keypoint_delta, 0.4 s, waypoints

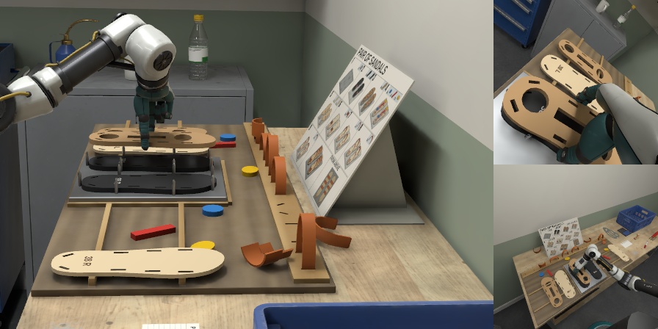R -195 435 1629, -1 100 0, -7 0 100, 79, tips 15 1 125, 23 94 126, 7 96 125, -10 43 56, -22 42 51. Base. Camera 525, 1 29 96, 100 -3 0

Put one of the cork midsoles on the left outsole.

R498508508504500514504500486t501531498i499487501m500483499r500499500l501499501 B500500500
